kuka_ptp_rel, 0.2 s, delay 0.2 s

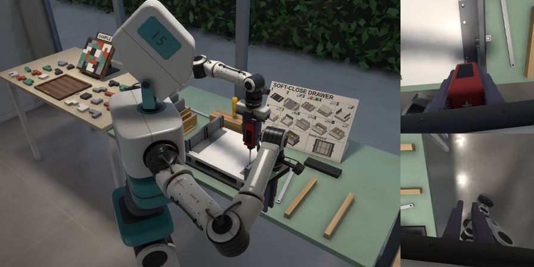R joints 107 82 -85 123 -75 107 113, 330 -360 214, -1 0 -100, -94 -35 0, 18. L joints 103 12 -92 83 104 -93 -76, 466 11 191, -1 -1 -100, 55 -83 0, 42. Torso joints 400. Base. Camera -115 -1039 1027, 27 79 -56, 94 -35 -4

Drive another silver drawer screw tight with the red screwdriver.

R: PTP_REL {A1 0.00, A2 0.17, A3 0.01, A4 0.05, A5 -0.01, A6 -0.02, A7 -0.12}
L: PTP_REL {A1 -0.81, A2 -0.29, A3 0.19, A4 -8.10, A5 -1.67, A6 -1.78, A7 -9.39}
L: GRIP(31.9)
